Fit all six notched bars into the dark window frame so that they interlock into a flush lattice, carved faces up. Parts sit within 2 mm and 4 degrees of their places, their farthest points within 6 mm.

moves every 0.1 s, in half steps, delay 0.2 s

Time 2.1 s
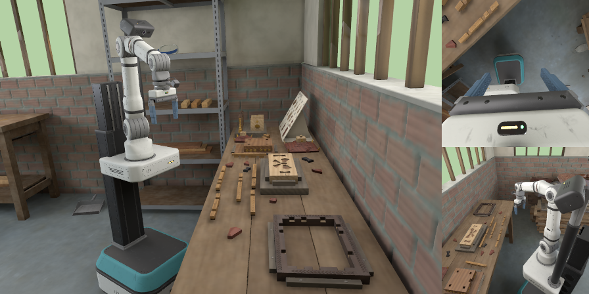C516 R433564583500600500440500420110e383486659

hold
B501500497
B502500490
B504500479
B506500464
R500500498 B509499451
R498500498 B511499437
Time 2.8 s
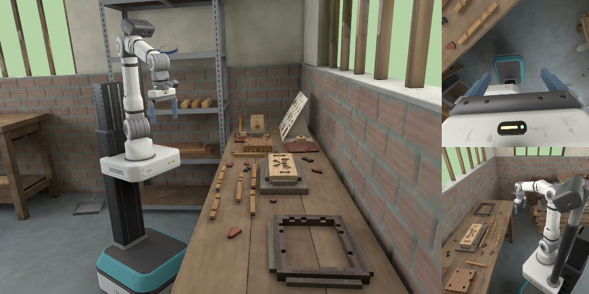C516 R431564581500600500437500422110e384486657

B513499426
B515498414
R500500498 B516497404
B517497396
B517496389
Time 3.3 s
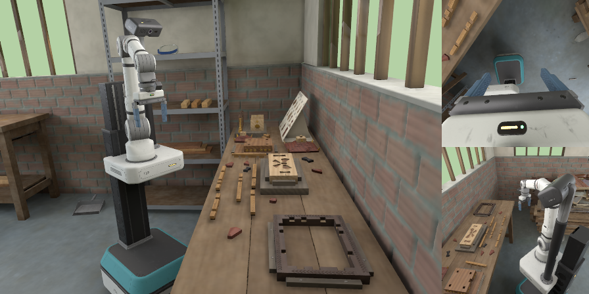C516 R420563568500600500426500433110e385486652

R498500500 B519494388
B518495388
R501498504500502500500 B517495388
R501496506 B520490396
B518492408
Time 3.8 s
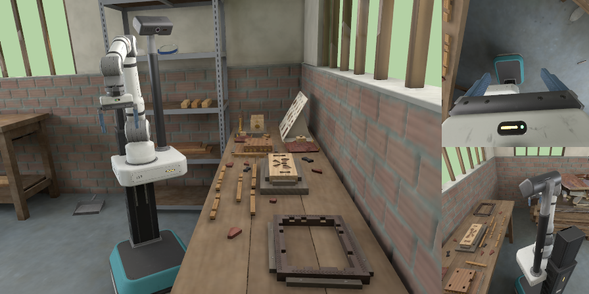C516 R389563551500600500407500463110e385486639

R505500503 B513495417
B513490428
B512489439
B508491444
R510494508 B507488451
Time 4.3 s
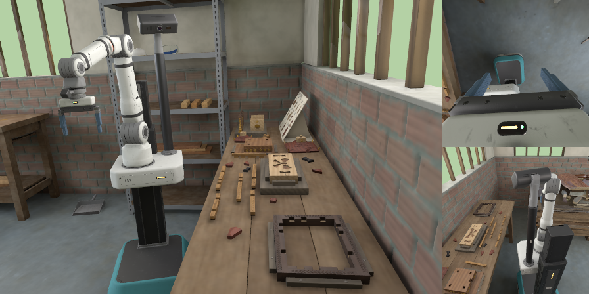C516 R362564541501600501401501489110e383486631

R495502495500498500500 B505487462
R500502498 B502488468
B501487477
hold
R502502498 B502486493
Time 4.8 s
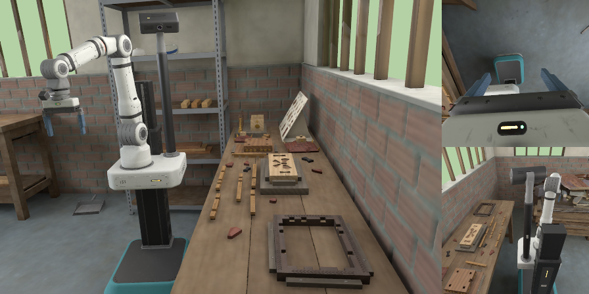C516 R349563541500600500400500502110e381486625

R505498503 B510486495
B519486500
B527488511
B534489516
B540489518
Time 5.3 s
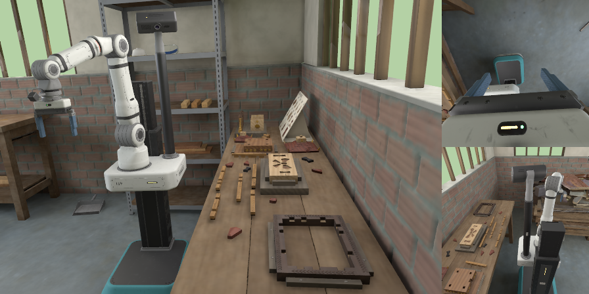C516 R344564536500600500400500506110e379486621

B545490518
B549491518
B552492518
B554492518
B554493518
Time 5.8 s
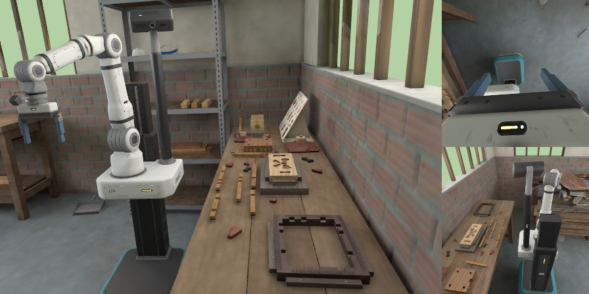C516 R342564511500600500400500507110e377486594

B553494518
B550494518
B546495518
B540495518
B534496518
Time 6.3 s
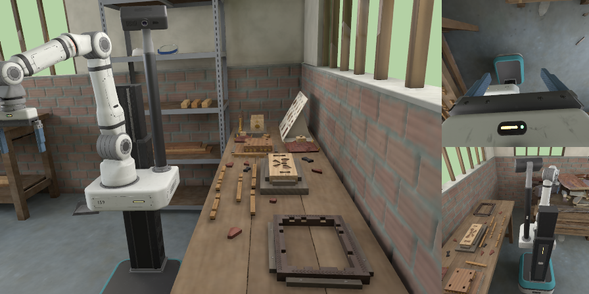C516 R340564485500600500400500507110e375486568

B527496518
B520496518
B511496518
B504497519
B501497520
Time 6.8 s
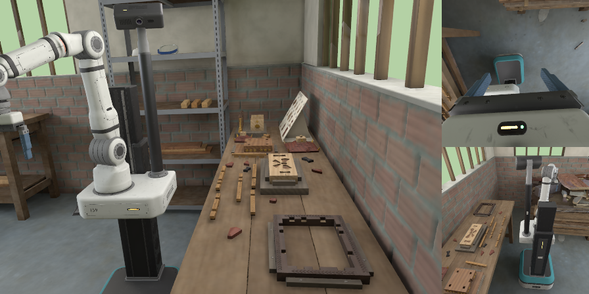C516 R340564471500600500400500506110e375486555

B503498524
B505498534
R502500498 B506498546
B508498559
B509499570
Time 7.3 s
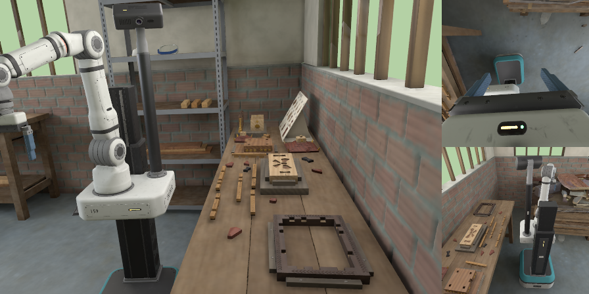C516 R346564468500600500400500500110e376486553

R502500500 B511499581
B513500593
B515501602
B516501612
R502500500500498500500 B516502619
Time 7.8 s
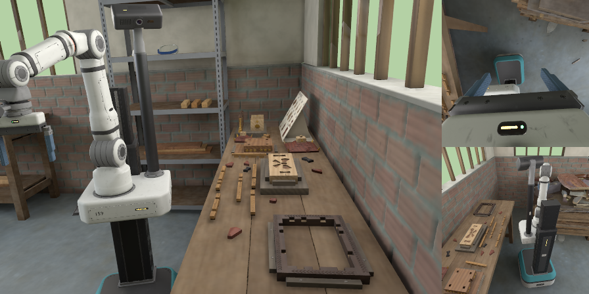C516 R367563458500600500402500482110e380486548

B517504624
B518505628
B516504629
B518507626
B520510617
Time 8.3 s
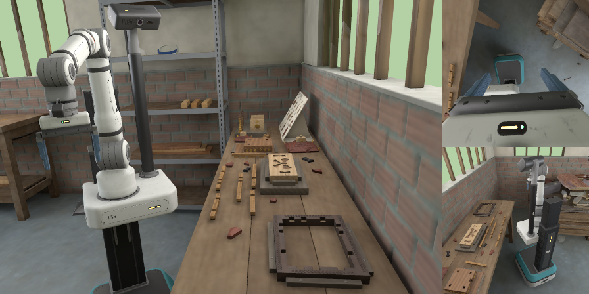C516 R399564452500600500411500455110e386486542

B516505605
B514506600
R498500500 B515511586
B512508576
R485498497 B510509571
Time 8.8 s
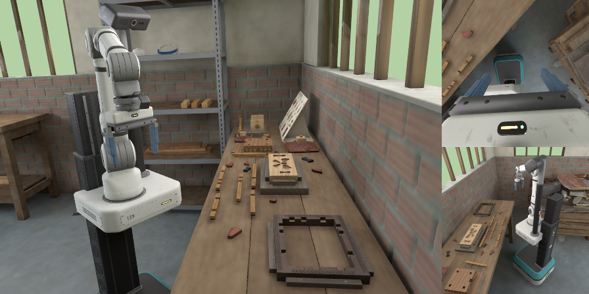C516 R440563458500600500431500427110e397486538

B511513556
B508511547
B506511543
R496498499500502500500 B505513529
R506502501 B502513521
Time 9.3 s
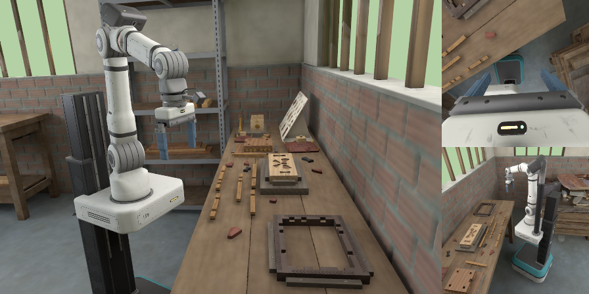C516 R464563467500600500450500414110e406486536

B500513514
R496500499
R502500500
hold
hold
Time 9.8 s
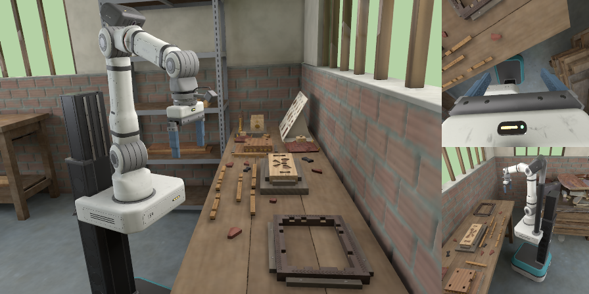C516 R468564469500600500452500412110e408486536

hold
hold
hold
R501500506500496500460 B500500500
R502500514500490500460
R506500533500480500460
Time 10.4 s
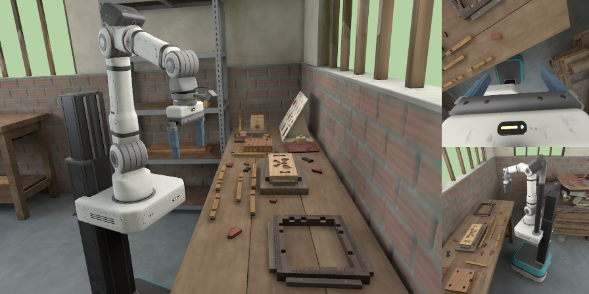C516 R468564469500600500452500412110e408486536

R506498556500470500460
R508498578500462500460
R514500587500460500460
R513502593500460500460
R511502596502460500500
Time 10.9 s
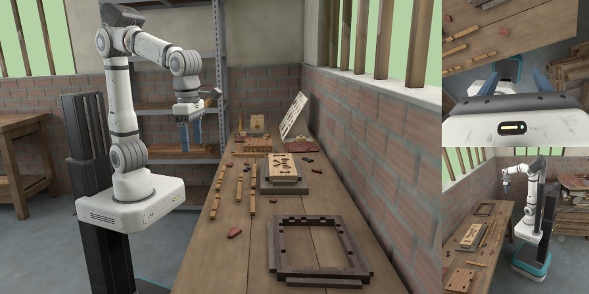C516 R470563480500600500471500404071e404486540

R513514597502460500500
R515526595502460500500
R513538597502460500500
R513546597502460500500
R513552597502460500500
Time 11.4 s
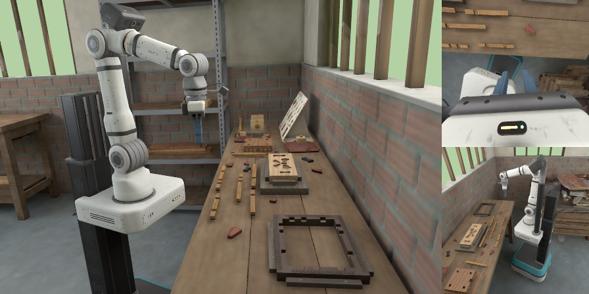C516 R474567506500600500510500401031e392487545

R513554597500460500500
R513554597500460500500
R513554597502460500500
R513554595502460500500
R513554595502460500500
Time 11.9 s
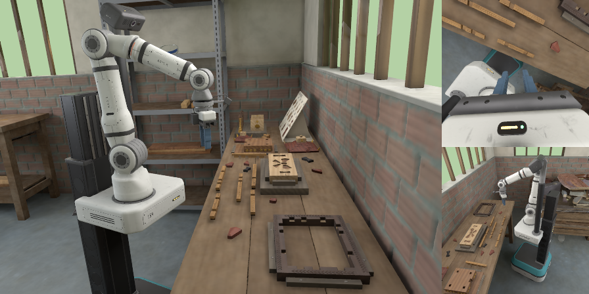C516 R477581531500600499544499410031e393486541

R513554597502458500500
R513554597502458500500
R513554597502460500500
R513554597502460500500
R513554597502460500500
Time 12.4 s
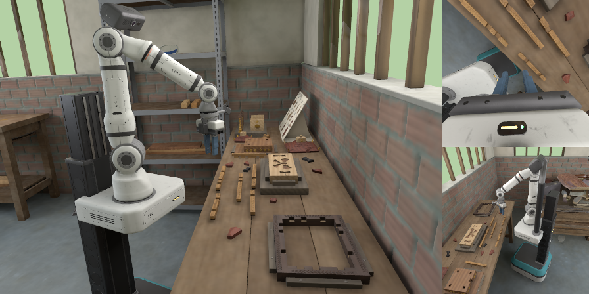C516 R481594556500600499574500432031e406486541

R515554597502460500500
R515554597502460500500
R515556597502460500500
R512556591502462500500
R513554581502464500500
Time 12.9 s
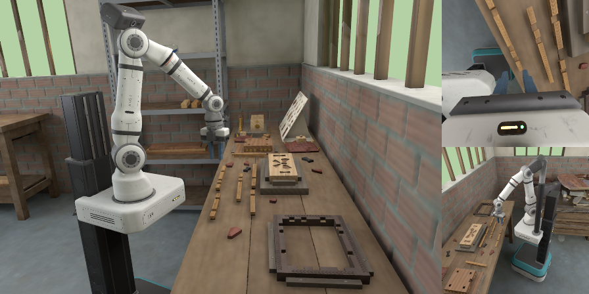C516 R484607578500600499591500459031e420488548

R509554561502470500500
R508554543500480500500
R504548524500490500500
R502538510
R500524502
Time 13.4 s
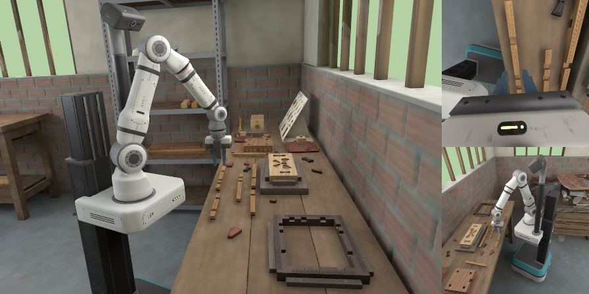C516 R487622597500600499599500487031e437494563

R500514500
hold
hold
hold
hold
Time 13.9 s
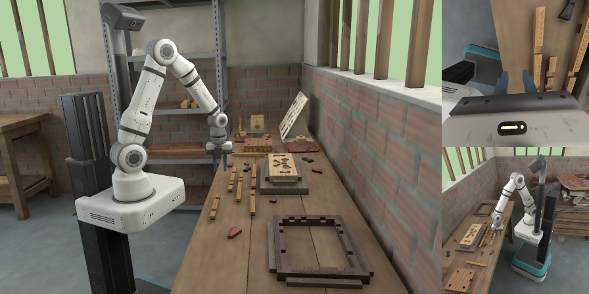C516 R487627597500600500599500488031e439496565

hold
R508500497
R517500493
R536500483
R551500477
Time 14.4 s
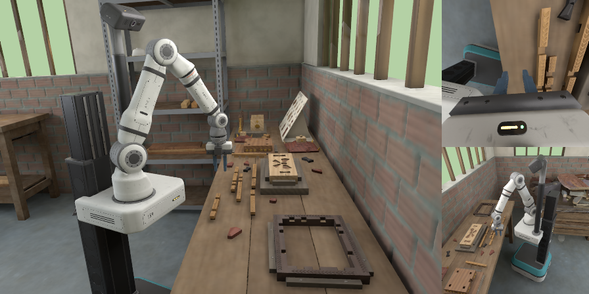C516 R487627597500600500599500488031e439496565

R555500476
R545500480
R528500487
hold
R504500499
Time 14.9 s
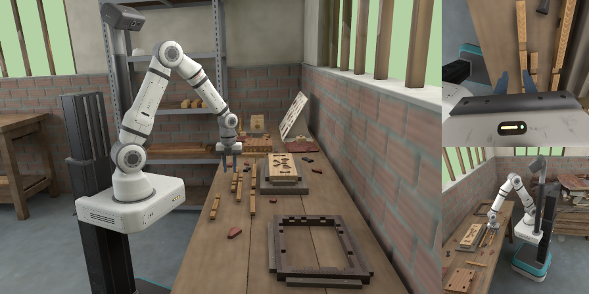C516 R499627592500600500599500488031e446498563

hold
R500502500
hold
R500500500
hold
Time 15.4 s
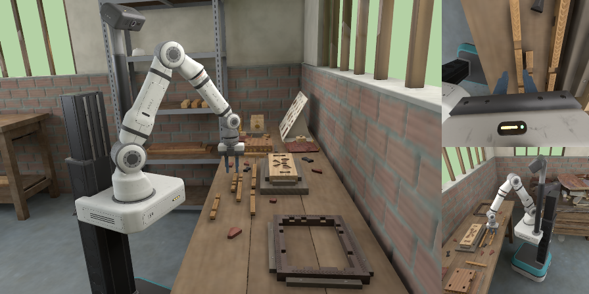C516 R500627591500600500599500488031e446498563

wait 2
R501500508500498500494
R505500517
R510502533500496500500
R512504545
R514504552500496500500
R514506552
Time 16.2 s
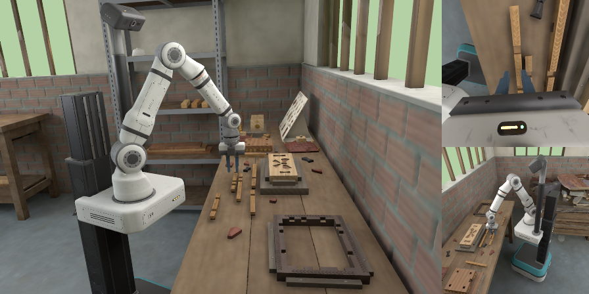C516 R501627596500600500600500490025e448500566

R510510543502496500500
R508512531
R505514517500498500500
R503516508500498500500
R500520502
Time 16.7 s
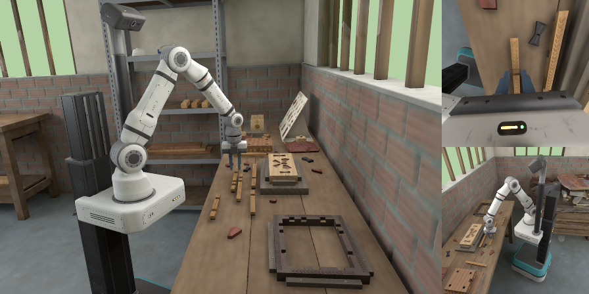C516 R504630607500600500600500493025e451504572

R500522500
R498520500
R494518501500498500500
R490512500500496500500
R487508498500494500500
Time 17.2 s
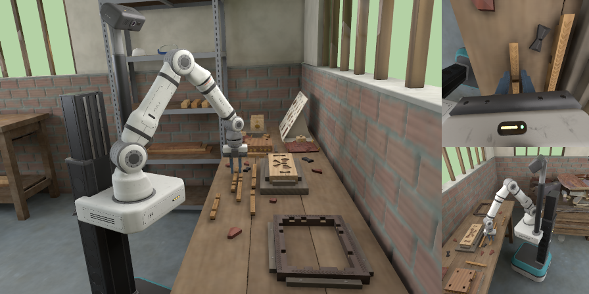C516 R504635607500600500600500494025e454506574

R489502494
R490500490500496500500
R493500483500496500500
R493500475
R496500466
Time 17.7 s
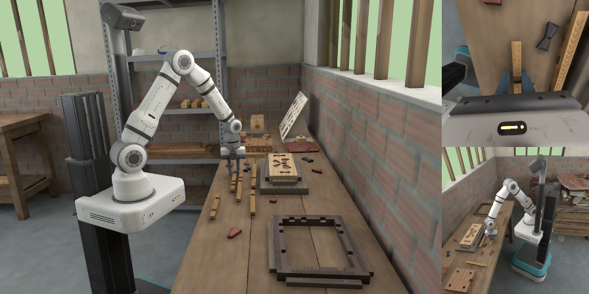C516 R502636606500600500600500497025e453506574

R495498458
R494498456500498500500
R495500460
R498500468
R497500474
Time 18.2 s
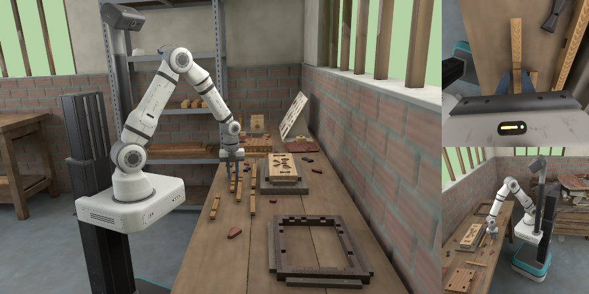C516 R500636596500600500600500499025e452503568

R499500482
R498500490
hold
hold
R500500500500500500475
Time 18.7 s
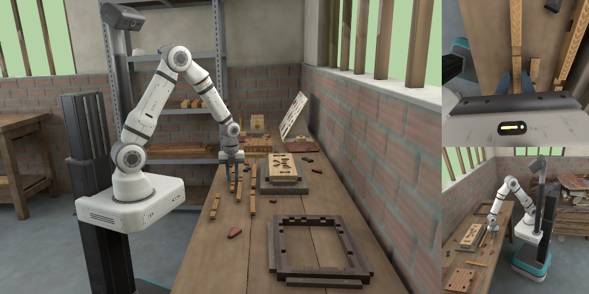C516 R500636592500600500600500499025e452502566

hold
hold
hold
hold
hold
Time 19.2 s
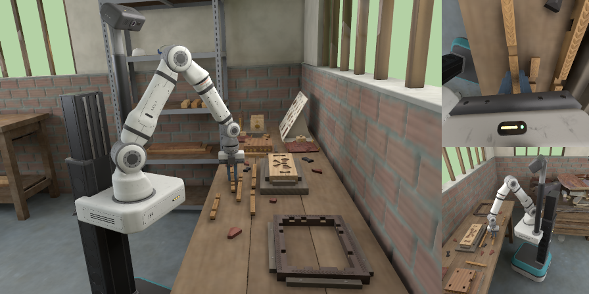C516 R500636591500600500600500499016e452502566

R500492500
R500484500
R502464498500502500500
R503446493500506500500
R509434480500520500500
R514432463500536500500
R524434441500550500500
